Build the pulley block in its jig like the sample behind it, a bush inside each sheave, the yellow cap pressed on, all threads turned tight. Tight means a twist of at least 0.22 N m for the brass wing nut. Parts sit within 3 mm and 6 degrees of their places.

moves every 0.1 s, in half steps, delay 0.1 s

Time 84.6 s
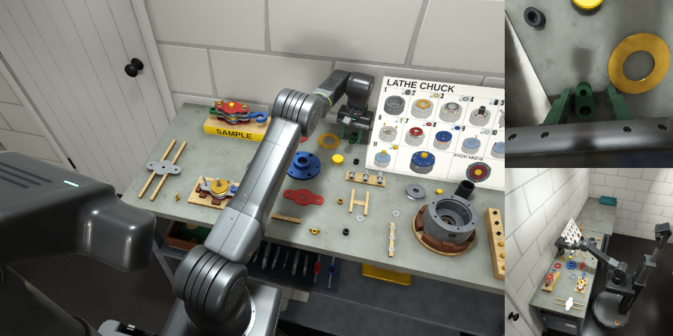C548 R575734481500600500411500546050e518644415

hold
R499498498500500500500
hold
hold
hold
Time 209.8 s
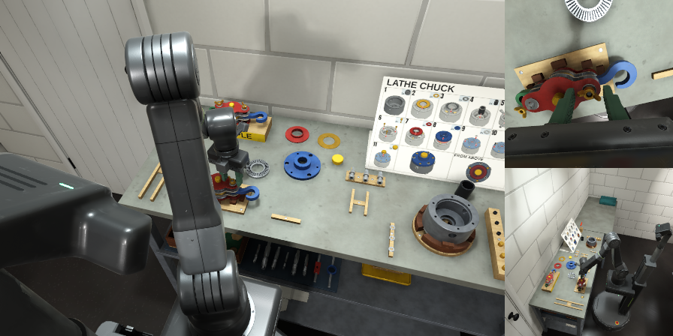C548 R472713422500600500596500473040e462579369

hold
hold
hold
hold
R502498499500508500500
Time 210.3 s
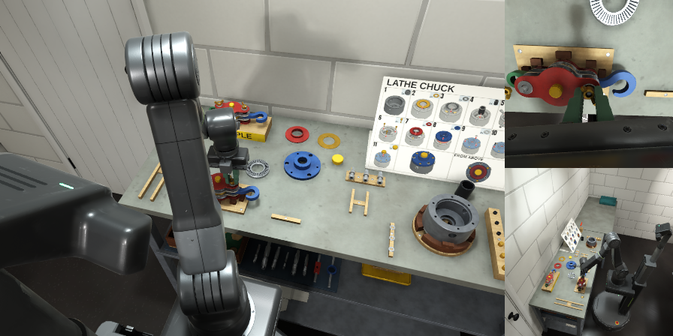C548 R472713422500600500599500483016e462579369

R502498499500548500500
R502498499500594500500
R500498497500614500500
R500498497502618499500
R502498499500618500500
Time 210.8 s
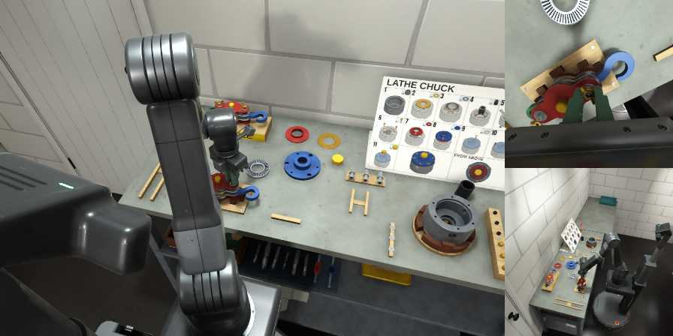C548 R472713422500600500556500417016e462579369

R502498499500618500500
R502498499500618500500
R500498497500618500500
R500498497500620500500
R500498497500620500500
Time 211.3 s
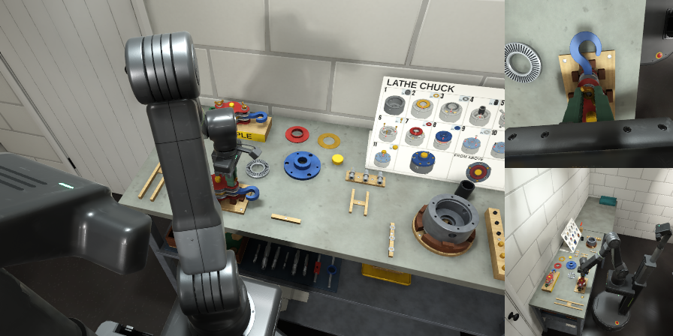C548 R472713422500600500450500414016e462579369

R502498499500618500500
R502498499500618500500
R500498497500618500500
R500498497500618500500
R500498497500618500500
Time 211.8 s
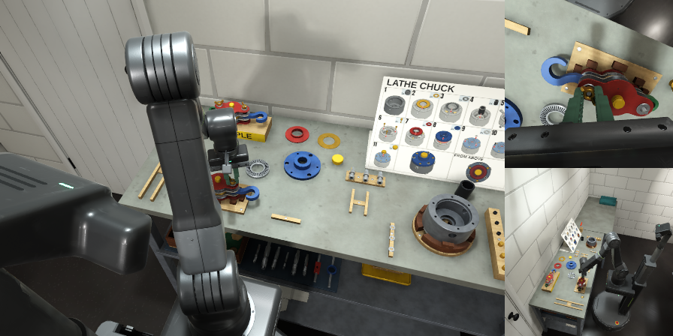C548 R472713422500600500402500519016e462579369

R500498497500618500500
R500498497500618500500
R500498497500618500500
R500498497500618500500
R500498497500620500500
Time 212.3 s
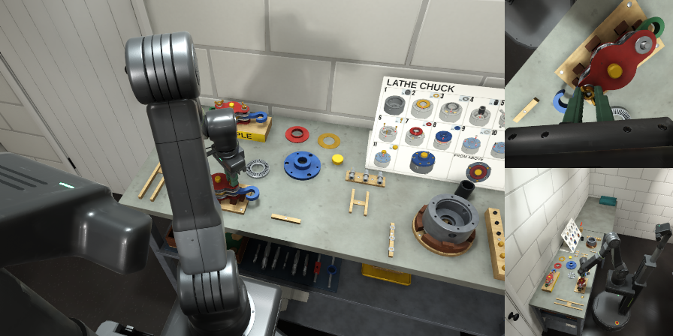C548 R472714422500600500474500596016e462579369

R500498497500620500500
R500498497500618500500
R500498497500618500500
R500498497500618500500
R502498499500618500500
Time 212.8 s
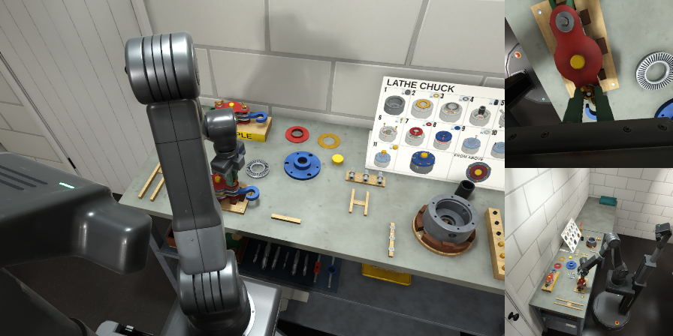C548 R472714422500600500568500574016e462579369

R502498499500610500500
R500498497500570500500
hold
hold
hold
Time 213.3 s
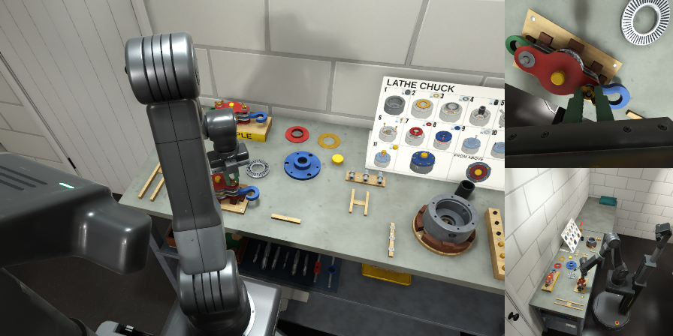C548 R472714422500600500596500529016e462579369

hold
hold
hold
hold
R500496497500500500524
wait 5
R500500497500474500500
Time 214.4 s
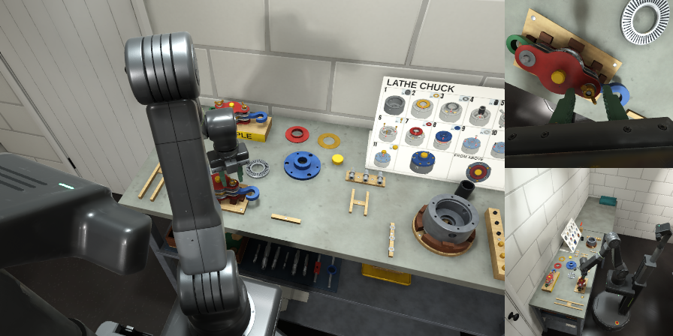C548 R472713422500600500596500529040e462579369

R500500497500426500500
R500500500500392500500
R500500500500384500500
R500498497500382500500
R500498497500382500500
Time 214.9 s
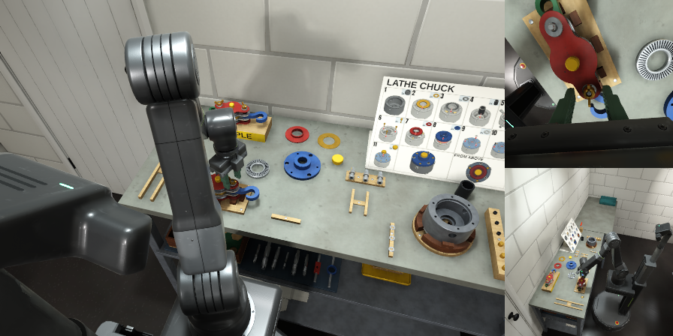C548 R472713422500600500545500589040e462579369

R502500499500382500500
R500500500498382501500
R499498498498382501500
R500498497500382500500
R500500497500380500500
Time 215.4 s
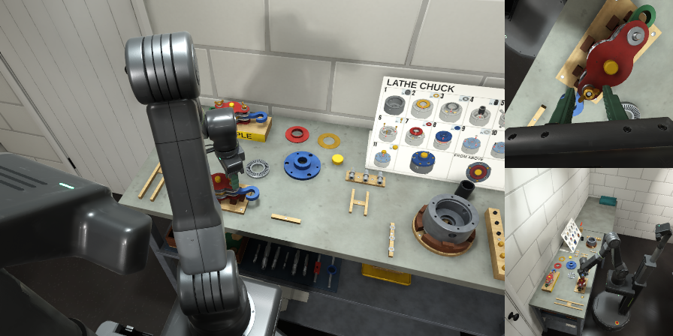C548 R472713421500600500431500572040e462579369

R502500499500380500500
R502498499500382500500
R500498497500382500500
R499500498500382500500
R500500500500382500500
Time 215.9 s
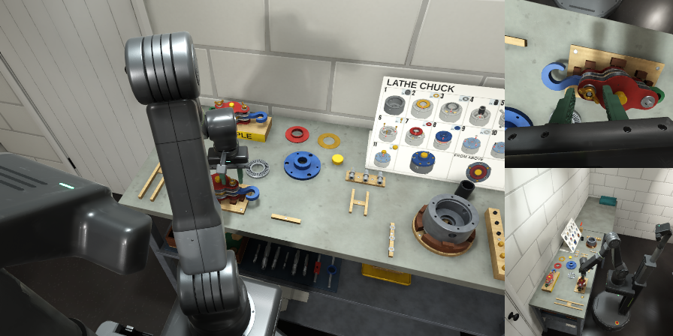C548 R472713421500600500405500468040e462579369

R502498499500382500500
R500498497500382500500
R500500497500382500500
R500500500500382500500
R500500500500382500500
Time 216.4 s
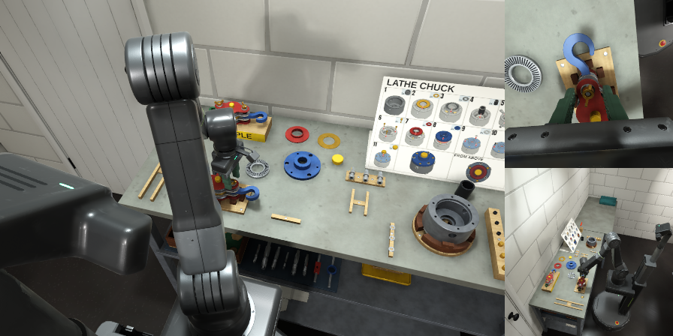C548 R472713422500600500487500401040e462579369

R500498497500382500500
R500498497500382500500
R502498499500382500500
R500500500500380500500
R502500499500380500500
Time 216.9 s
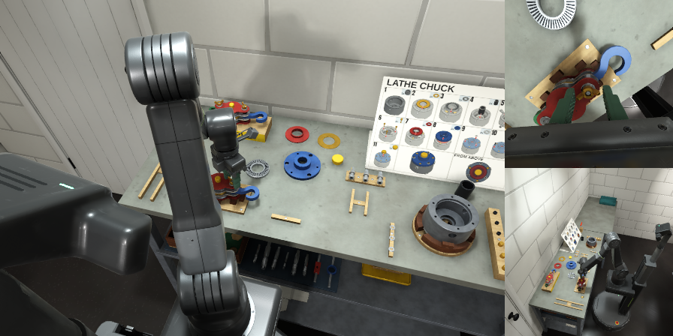C548 R472713422500600500577500436040e462579369

R500500497500408500468
R500498497501456502500
hold
hold
hold
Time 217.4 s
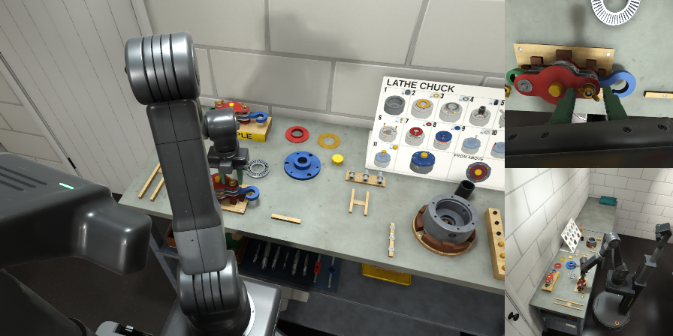C548 R472713421500600500599500485030e462579368

hold
hold
hold
R500500500500528500500
R500500500500574500500
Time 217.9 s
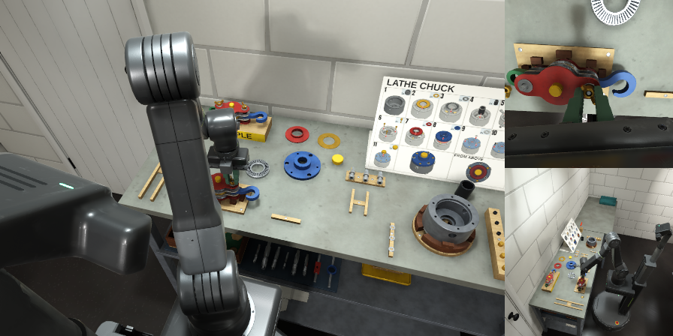C548 R472713421500600500595500469016e462579369

R502500499500606500500
R502500499500618500500
R502500499500620500500
R502500499500618500500
R502500499500618500500
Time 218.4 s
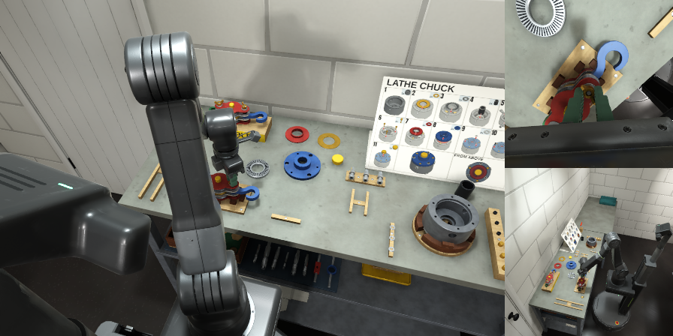C548 R472713422500600500526500403016e462579369

R502500496500618500500
R502500496500618500500
R502500496498618501500
R502500496498620501500
R502500496500620500500
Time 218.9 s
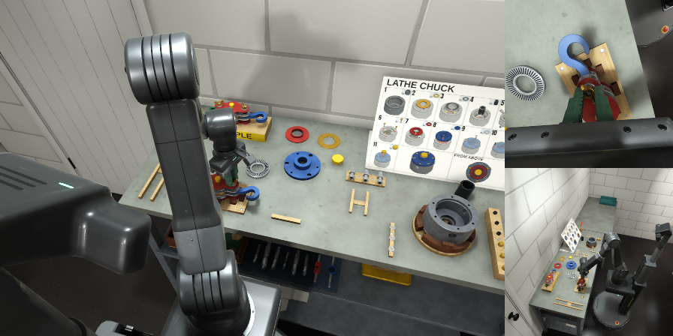C548 R472713422500600500424500435016e462579369

R502500496500618500500
R502500496498618501500
R501500494498618501500
R501500494500618500500
R499500496500620500500
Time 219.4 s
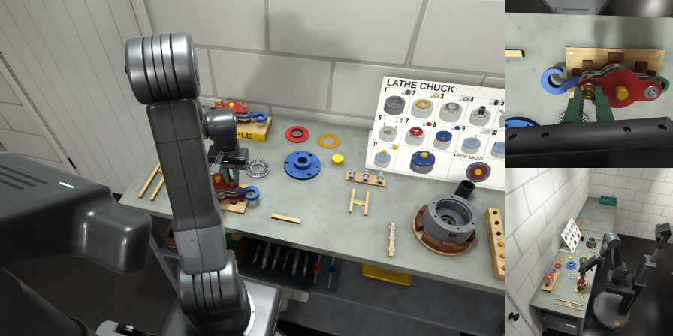C548 R472713422500600500408500539016e462579369

R499500496498620501500
R499500498500618500500
R499500498500618500500
R499500498501618502500
R499500498501618502500
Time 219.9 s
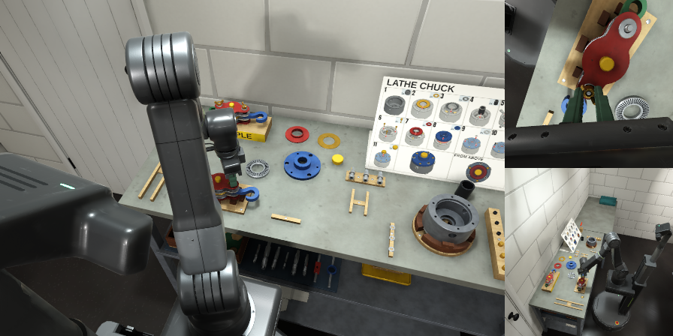C548 R472713421500600500507500600016e462579369

R499500498500618500500
R500500500500620500500
R498500501502620499500
R498500501502618499500
R498500501503592500500
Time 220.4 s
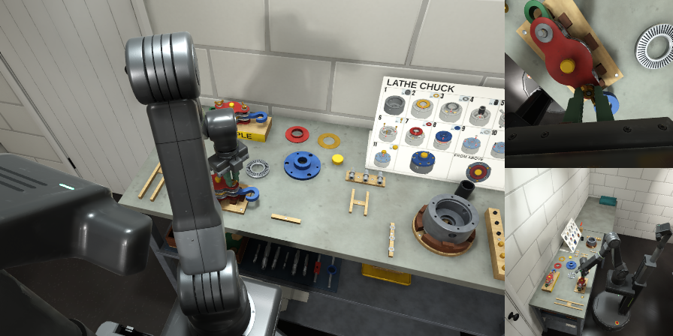C548 R472714421500600499592500539016e462579369

R498500501503544500500
hold
hold
R501500502500500500524
hold
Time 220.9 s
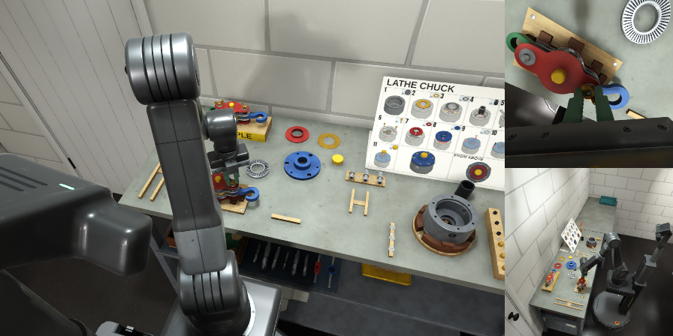C548 R472714421500600499596500529016e462579369

hold
R499500498
R499498498502490499500
R500498497503450500500
R502500499501406502500
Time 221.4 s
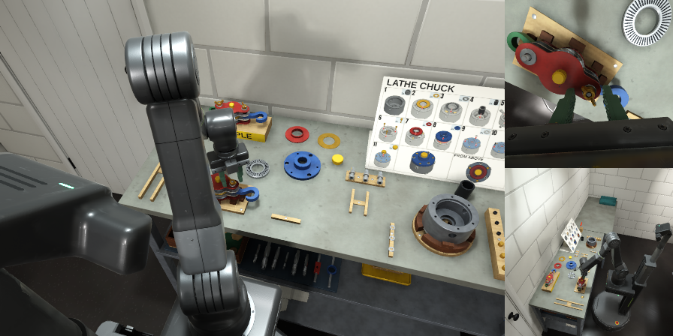C548 R472714421500600500590500544040e462579369

R502500499500386500500
R500500500500382500500
R499498498500382500500
R500498497500382500500
R500498497500382500500
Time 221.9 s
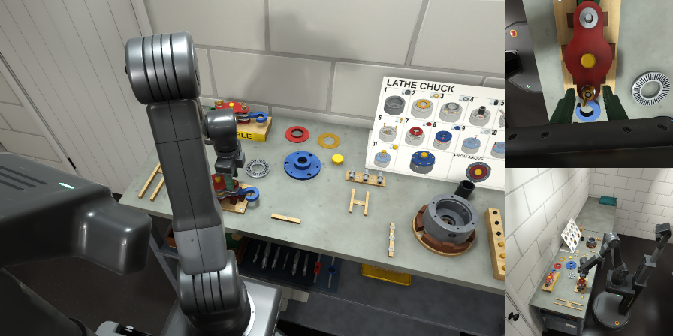C548 R472714422500600500501500600040e462579369

R502500499500382500500
R500500500500382500500
R499500498500382500500
R500498497500382500500
R502498499500390500468
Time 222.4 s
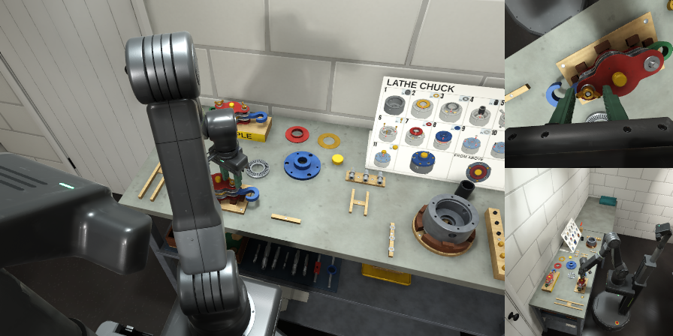C548 R472714421500600500407500536040e462579369

R502500499500430500500
hold
hold
hold
hold
R499498498500508500500
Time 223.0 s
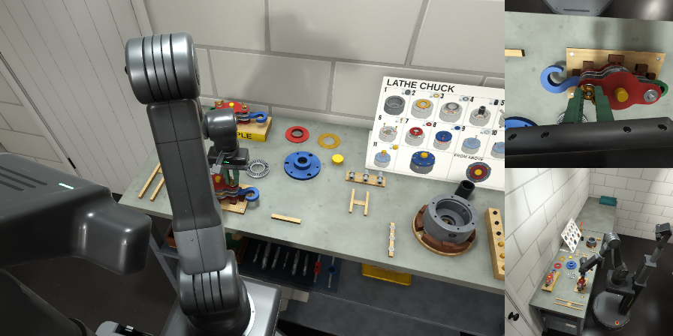C548 R472714421500600500401500516016e462579369

R499498498500548500500
R500498497500592500500
R499500498500612500500
R499500498500612500500
R499498498500590500500
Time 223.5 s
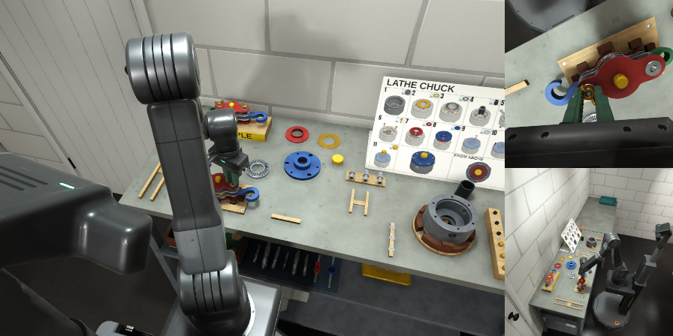C548 R472714421500600500433500574016e462579369

R500498500500566500500
R500498500500554500500
R500498500502552499500
R500498500502552499500
R500498500503548500500
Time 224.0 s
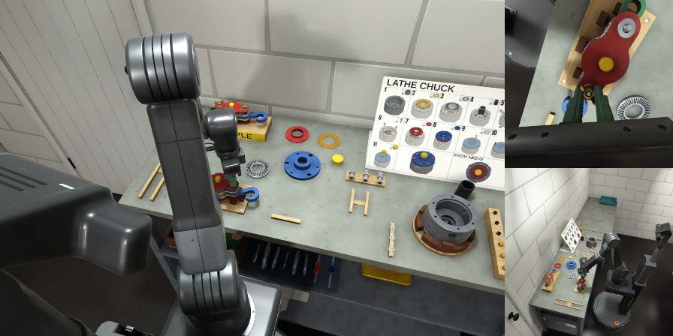C548 R472714421500600499491501600016e462579369

R500498500501530502500
R500498500500512500500
hold
hold
R500498500503522500500
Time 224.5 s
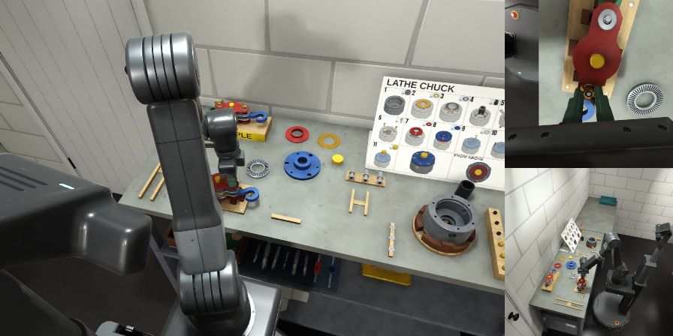C548 R472714421500600499503501600016e462579369

R500498500502538499500
R500498500500528500500
hold
hold
R500498500503504500524
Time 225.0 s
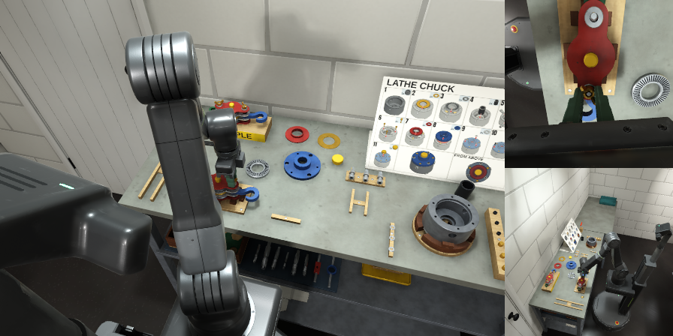C548 R472714421500600499520501598016e462579369

hold
hold
hold
R500496497
R500480497
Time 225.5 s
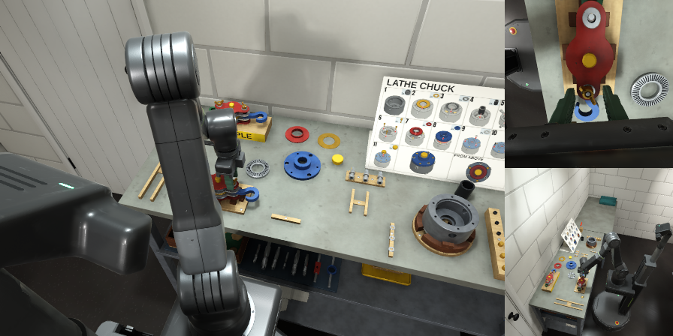C548 R472713422500600500521500598040e462579369

R499464498500496500500
R490458500500472500500
R480462500500444500500
R474478499500424500500
R473496500500414500497
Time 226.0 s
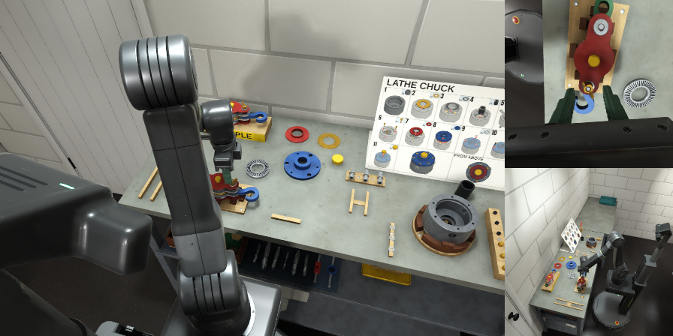C548 R469705422500600500493500600040e462576361

R471504502500410500500
R470504500500410500500
R470504500500410500500
R470504500500410500500
R470504500500410500500
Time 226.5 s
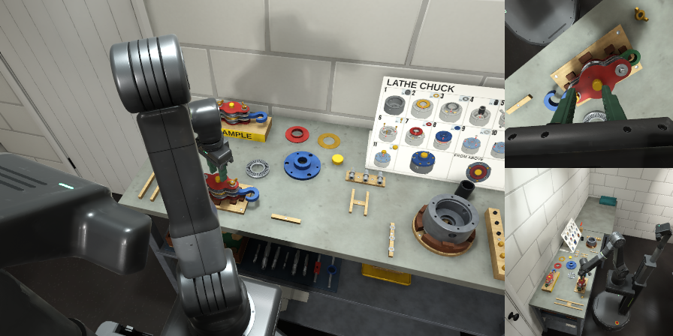C548 R460706422500600500415500553037e458577362

R470504500500410500500
R471504502500410500500
R471504502500408500497
R470504500500408500500
R470504500500410500500
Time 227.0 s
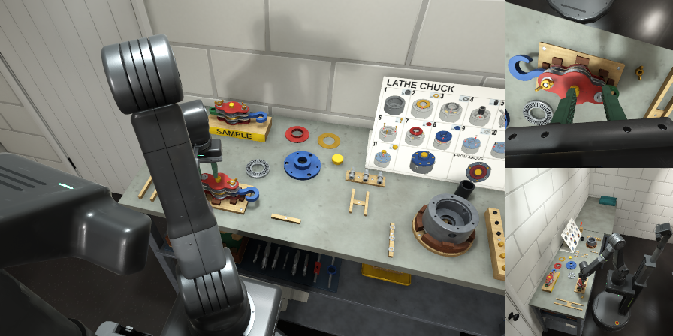C548 R453707423500600500402500478037e455578363

R471502502500410500500
R471502502500410500500
R470504500498410501500
R470506500498410501500
R472506499500410500500
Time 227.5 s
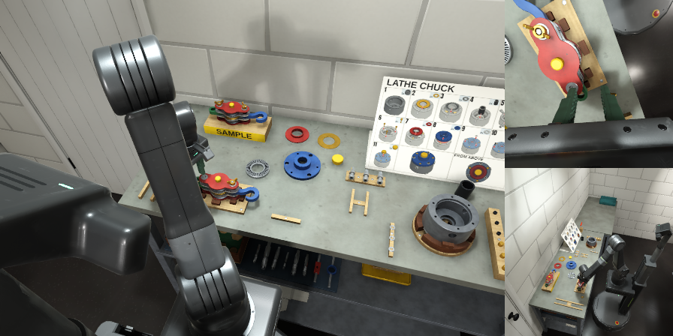C548 R444708423500600499453500412034e451579365

R472508499501410502500
R471512502501410502500
R471516502500410500500
R470520500500410500500
R470522500500410500500
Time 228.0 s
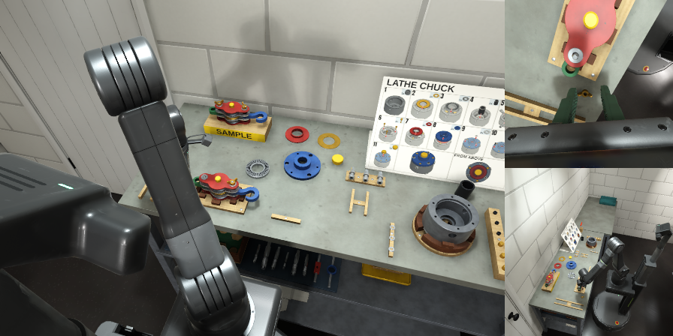C548 R436712423500600500536500407034e446581368

R473526500500410500500
R471530502501410502500
R473532500501412502500
R474530499500420500500
R482524499500440500500
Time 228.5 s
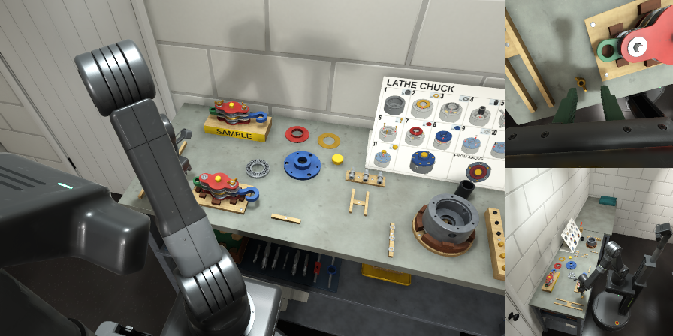C548 R428720424500600500594500465034e439586373

R489516498500460500500
R494506499501480502500
R499500498501494502500
hold
hold
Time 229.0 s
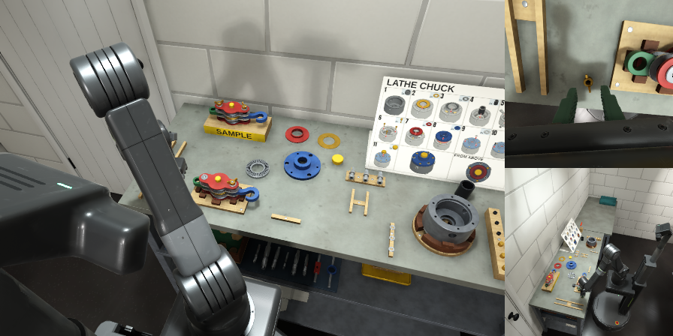C548 R425723424500600500599500490034e437587375

hold
hold
R503498500
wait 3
R502510499500492500500
R502524499500486500500
R500538497500486500500
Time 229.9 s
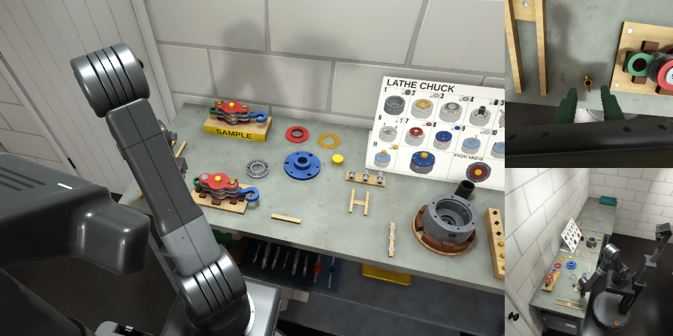C548 R425725424500600500600500494034e436588377

R500542497500488500500
R502536499
R502524499
R502510499
hold
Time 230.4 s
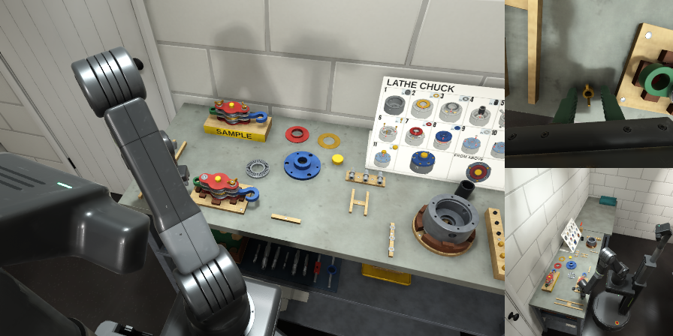C548 R425734424500600500600500500034e432593382

hold
R500500497500500500475
hold
hold
R502498499
hold
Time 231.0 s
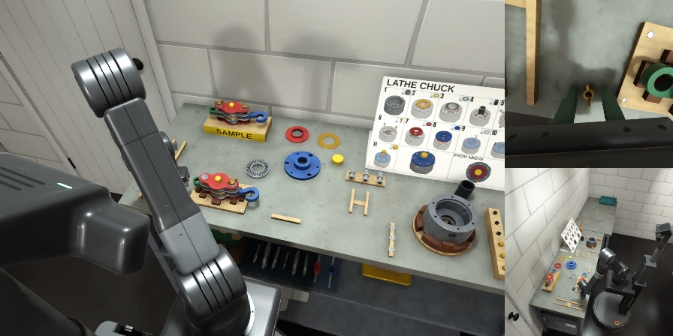C548 R425734424500600500600500500018e432593382

hold
hold
hold
R502478499
R504454499
R516430501
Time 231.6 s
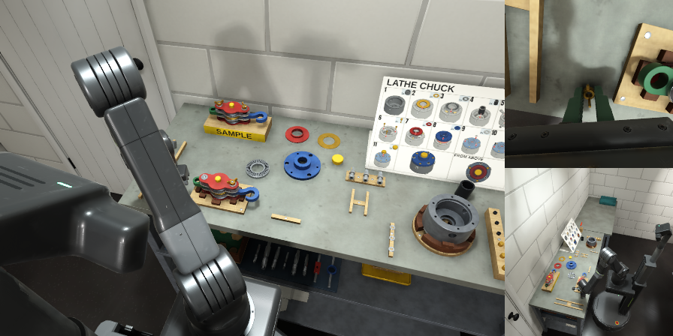C548 R426728424500600500600500500016e434590379

R530418503500498500500
R548418507500496500500
R566428511
R578450514500496500500
R580470513500496500500
